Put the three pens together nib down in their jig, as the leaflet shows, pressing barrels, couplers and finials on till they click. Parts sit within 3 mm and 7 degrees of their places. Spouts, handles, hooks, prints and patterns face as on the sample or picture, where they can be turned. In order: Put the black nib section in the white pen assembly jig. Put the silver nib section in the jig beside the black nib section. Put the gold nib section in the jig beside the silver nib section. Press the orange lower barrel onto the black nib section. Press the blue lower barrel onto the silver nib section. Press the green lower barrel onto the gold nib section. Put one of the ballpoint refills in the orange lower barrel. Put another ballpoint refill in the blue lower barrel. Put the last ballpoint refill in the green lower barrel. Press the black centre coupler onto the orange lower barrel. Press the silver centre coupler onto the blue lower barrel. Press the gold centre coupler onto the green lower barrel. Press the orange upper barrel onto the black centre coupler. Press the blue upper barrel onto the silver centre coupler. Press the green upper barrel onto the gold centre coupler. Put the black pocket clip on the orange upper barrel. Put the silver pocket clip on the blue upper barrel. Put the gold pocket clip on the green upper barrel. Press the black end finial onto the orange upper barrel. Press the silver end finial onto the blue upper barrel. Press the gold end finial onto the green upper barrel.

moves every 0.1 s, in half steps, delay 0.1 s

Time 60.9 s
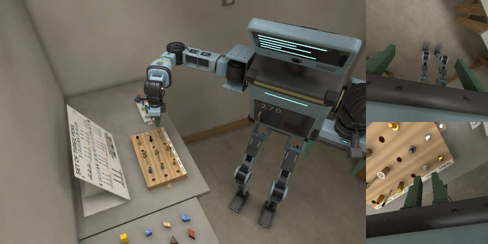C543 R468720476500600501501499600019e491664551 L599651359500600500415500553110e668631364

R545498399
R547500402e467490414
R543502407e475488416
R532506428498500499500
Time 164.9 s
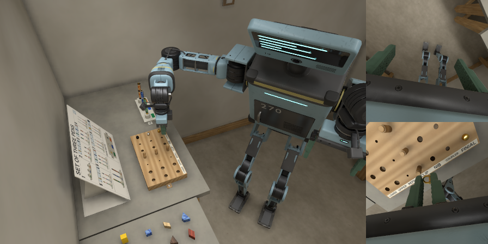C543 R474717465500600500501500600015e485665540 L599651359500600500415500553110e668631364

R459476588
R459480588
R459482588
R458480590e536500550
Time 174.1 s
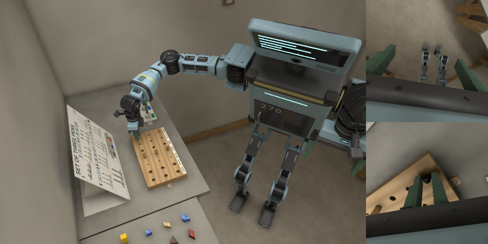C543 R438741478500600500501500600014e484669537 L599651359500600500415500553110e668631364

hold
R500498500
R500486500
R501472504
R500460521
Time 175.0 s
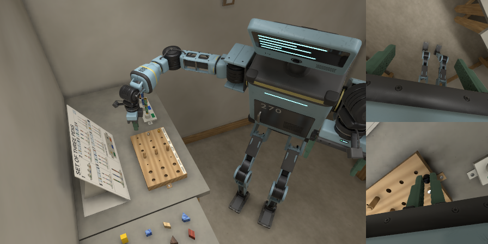C543 R438730487499600500501500600012e487666544 L599651359500600500415500553110e668631364

R493458594e534494557 Le498500499
R493460594
R493462592
R495462593
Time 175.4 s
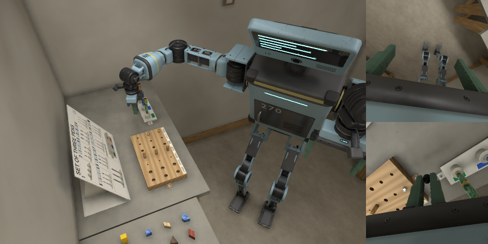C543 R436720507500600499501501600012e495664557 L599651359500600500415500553110e668631364

R493460592
R493460592
R493462594e525502527
R493464594e526504525
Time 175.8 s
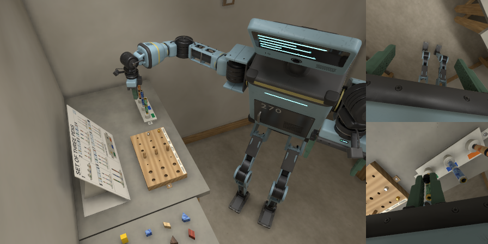C543 R435712528500600499501501600012e502662565 L599651359500600500415500553110e668631364

R493466594e519502519
R493472594
R494484589
R496498564
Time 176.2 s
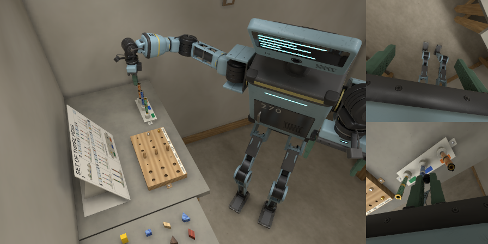C543 R434705549500600499501501600012e506663570 L599651359500600500415500553110e668631364

R497512535
R498510514
hold
hold
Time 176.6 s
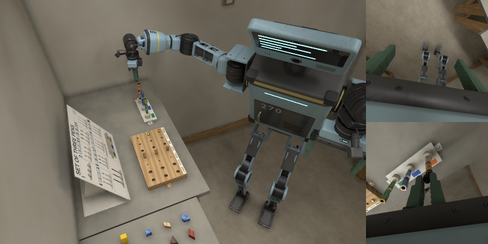C543 R433705558500600500501500600012e508662571 L599651359500600500415500553110e668631364

hold
R505510504
R508518507
R506520506
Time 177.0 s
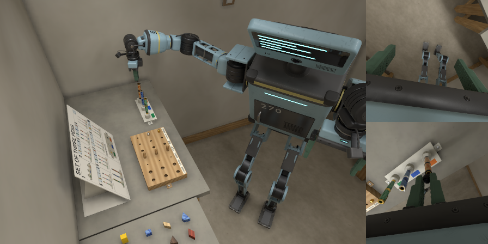C543 R434707559500600500501500600012e508662571 L599651359500600500415500553110e668631364

R502520501
R501520498
R498516499
R496512499
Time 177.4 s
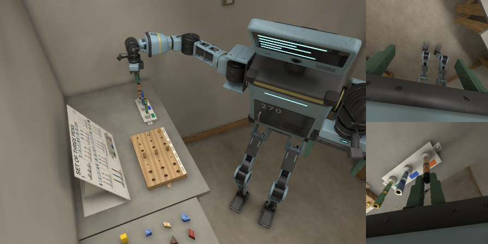C543 R435711559500600500501500600012e510663572 L599651359500600500415500553110e668631364

R493510496
R493506496
hold
hold
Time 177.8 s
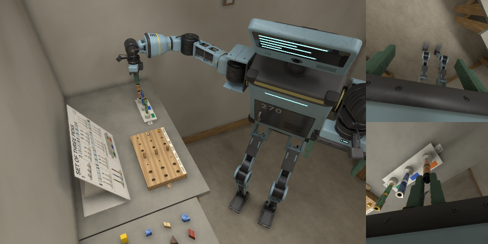C543 R434712558500600500501500600012e509663572 L600651359500600500415500553110e668631364

hold
R500502500
R500500500500500500514
hold
R500498500
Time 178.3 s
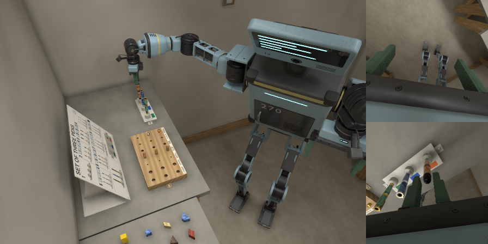C543 R434712558500600500501500600027e509663572 L599651359500600500415500553110e668631364

hold
R500498500
R500490500e498504499
R500482500e498504499
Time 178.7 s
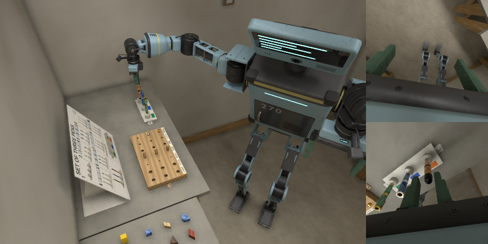C543 R434711558500600500501500600026e509663572 L599651359500600500415500553110e668631364

R500484500
R500490500
hold
hold
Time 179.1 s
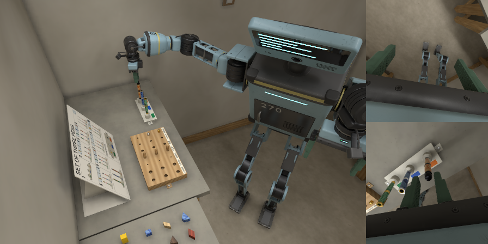C543 R434708558500600500501500600026e508663572 L599651359500600500415500553110e668631364

hold
R500500500500500500474
hold
hold
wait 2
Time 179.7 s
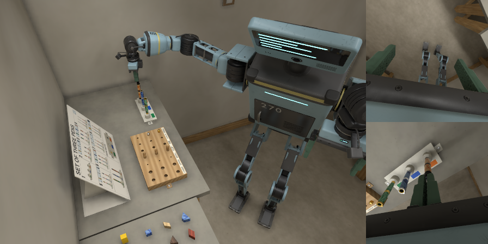C543 R434708558500600500501500600000e508663571 L599651359500600500415500553110e668631364

hold
R502502501
R506508502
R507514504
R503516503
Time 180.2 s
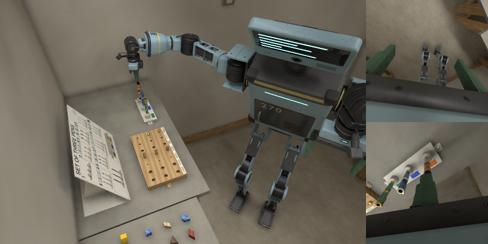C543 R434710559500600500501500600000e509663572 L599651359500600500415500553110e668631364

R499516502
R497522501
R495528503
R495536503
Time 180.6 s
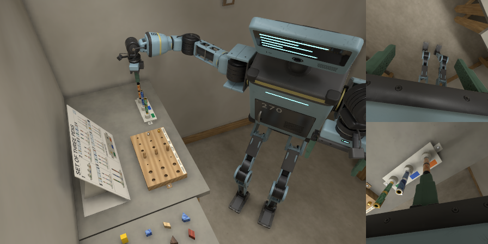C543 R435711559499600499501501600000e509663572 L600651359500600500415500553110e668631364

R494538504
R496538505
hold
hold
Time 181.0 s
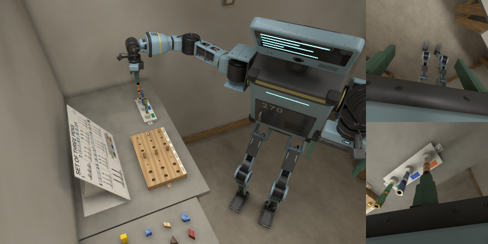C543 R434711559498600499501501600000e509663572 L600651358500600500415500553110e668631364

hold
R494520498
R492506493
R492504493
hold
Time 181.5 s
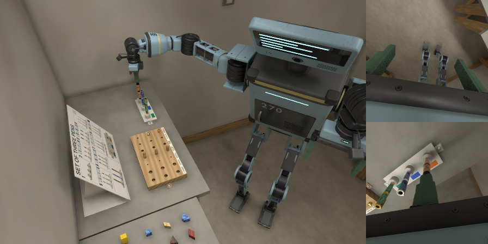C543 R434711558499600500501500600000e508663572 L600651359500600500415500553110e668631364

R503504503
R507502504e505508504
R505500504
R501494503500500500526
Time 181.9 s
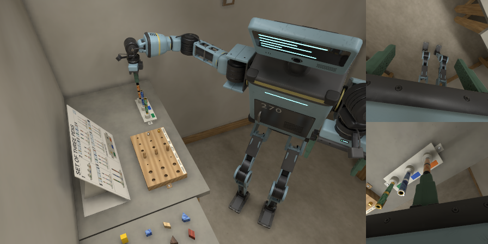C543 R434710558500600500501500600000e509663572 L600651359500600500415500553110e668631364

R498490499
R501490498
R501492498
R500494500
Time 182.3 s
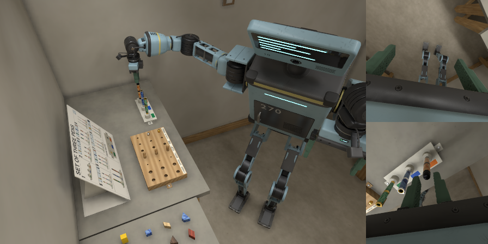C543 R434709558500600500501500600026e509663572 L599651359500600500415500553110e668631364

hold
hold
hold
R498508499500506500500
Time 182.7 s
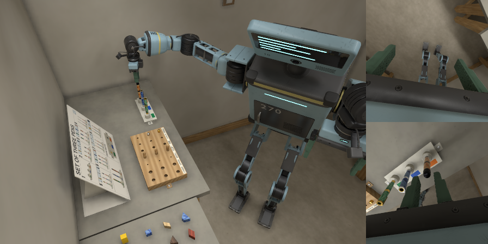C543 R434708558500600500501500600026e509663572 L599651359500600500415500553110e668631364

R497516501500510500500
R499524502501510498500
R500528500501510498500
R500522500
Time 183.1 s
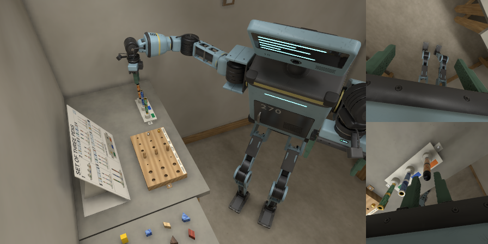C543 R434711558500600500506500600026e509663572 L599651359500600500415500553110e668631364

R500514500
R500508500499502502500
hold
R500500500500500500500
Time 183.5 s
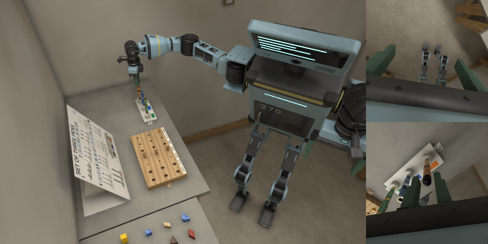C543 R434715558500600500509500600026e509663572 L599651359500600500415500553110e668631364

R500500500500498500486
R500500500
hold
hold
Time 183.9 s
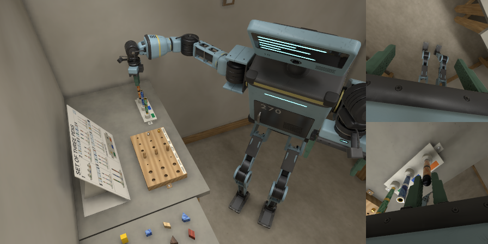C543 R434715558500600500509500600015e509663572 L599651359500600500415500553110e668631364

hold
R500500500500492500500
R500500500500484500500
R500500500500488500500
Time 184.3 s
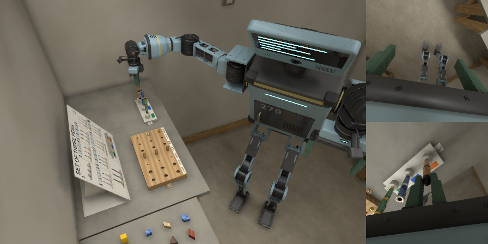C543 R434715558500600500505500600015e509663572 L599651359500600500415500553110e668631364

R500500500500496500511
hold
hold
hold
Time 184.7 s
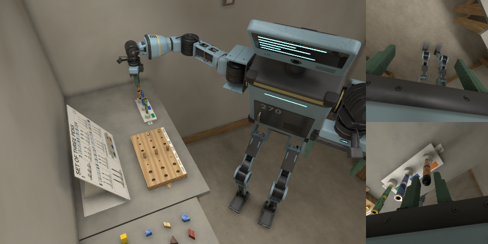C543 R434715558500600500501500600026e509663572 L599651359500600500415500553110e668631364

R500498500
R500490500
R500482500
R500476500
R501474498e496500499
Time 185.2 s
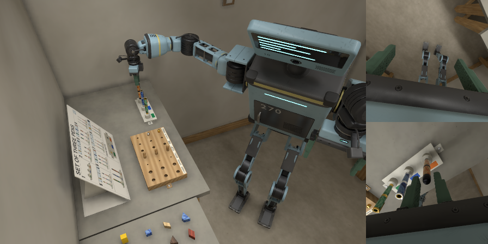C543 R434713558500600500501500600026e509663572 L599651359500600500415500553110e668631364

R501480498e496504499
R500490500
hold
hold
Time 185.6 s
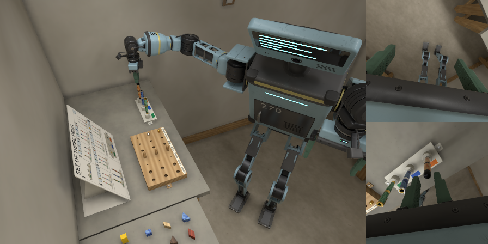C543 R434708558500600500501500600026e509663572 L599651359500600500415500553110e668631364

hold
hold
R500494500
R501488496
R505486478
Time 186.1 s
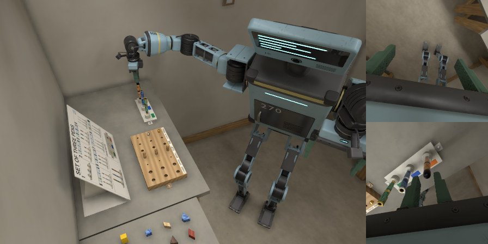C543 R434708558500600500501500600026e509663572 L599651359500600500415500553110e668631364

R510488457
R517496428
R523506409
R526510401e489508490
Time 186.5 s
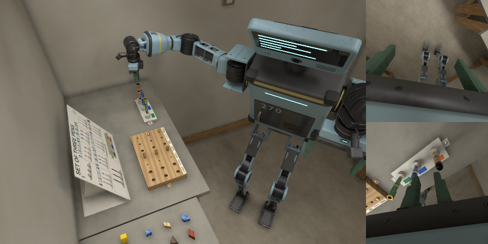C543 R436706549500600500501500600026e508662571 L599651359500600500415500553110e668631364

R524512399
R525512397
R526512399
R526514399
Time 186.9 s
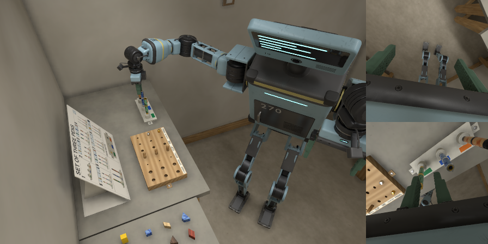C543 R441708526499600500501500600026e505663568 L599651359500600500415500553110e668631364

R524518401
R523526402
R525534405
R523546411
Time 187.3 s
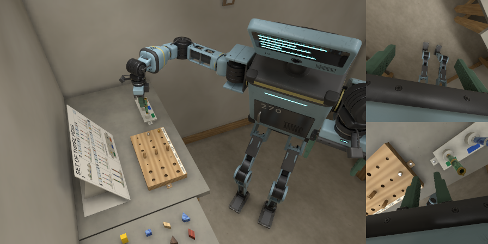C543 R447712504500600500501500600026e498663561 L599651359500600500415500553110e668631364

R520558418
R517574436
R511582453
R506568475
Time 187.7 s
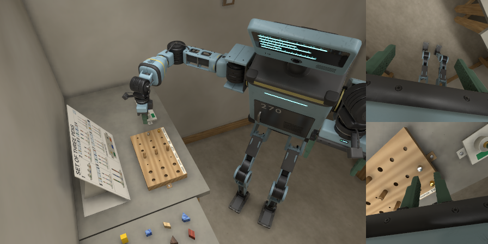C543 R451725487500600500501500600026e491664551 L599651359500600500415500553110e668631364

R502546492
R500522500
R500506500
hold
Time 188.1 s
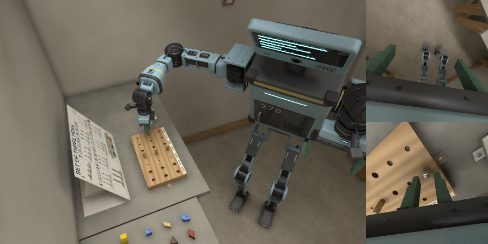C543 R452736483500600500501500600026e489665548 L599651359500600500415500553110e668631364

hold
R500512500
R501524498501498498500
R501526498
R500520500500500500500
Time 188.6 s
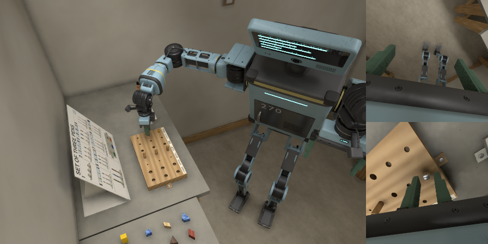C543 R452738483500600500501500600026e489666547 L599651359500600500415500553110e668631364

R500510500
hold
hold
R500500500500500500474
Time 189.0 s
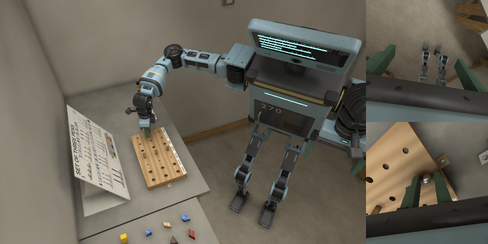C543 R452741483500600500501500600026e488666547 L599651359500600500415500553110e668631364

hold
hold
hold
R500492500
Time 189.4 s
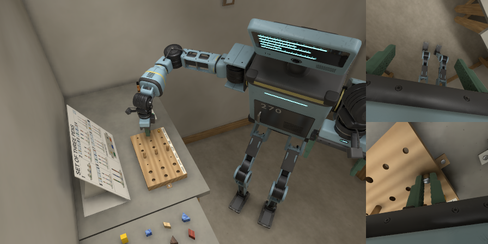C543 R452741483500600500501500600013e488666547 L599651359500600500415500553110e668631364

R500480500
R499458502
R498436508
R495418522
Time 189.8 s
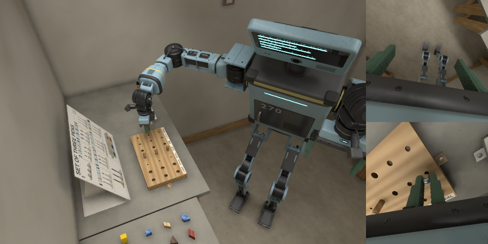C543 R452734483500600500501500600012e489666548 L599651359500600500415500553110e668631364

R491410541
R486416563e527496540 Le500498500
R482430580e531502546
R481446592
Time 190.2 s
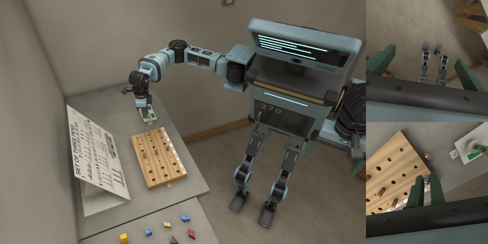C543 R450716494500600500501500600012e493663555 L599651359500600500415500553110e668631364

R479460603
R479470605
R476476606
R476478608e530502531
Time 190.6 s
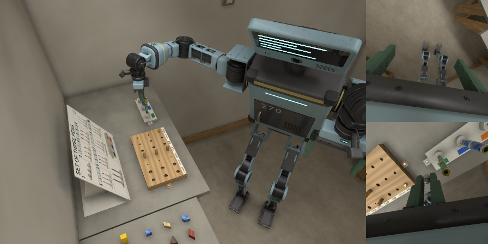C543 R445708517501600500501500600012e501663565 L599651359500600500415500553110e668631364

R478482606e531504529
R481490591e523502520
R488502563
R493508534
